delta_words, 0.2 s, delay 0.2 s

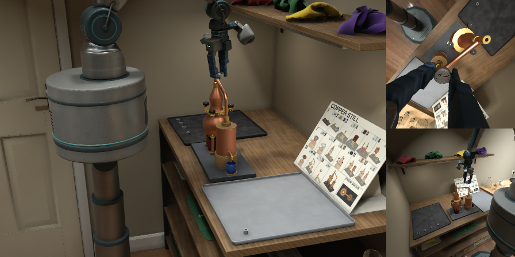R 108 432 1721, 8 99 6, 74 -11 67, 33. Base. Camera 825, -1 36 93, 100 2 0

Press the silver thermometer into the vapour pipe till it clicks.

R left 10 up 24 away 84 tipaway 0 close 9 B500500500
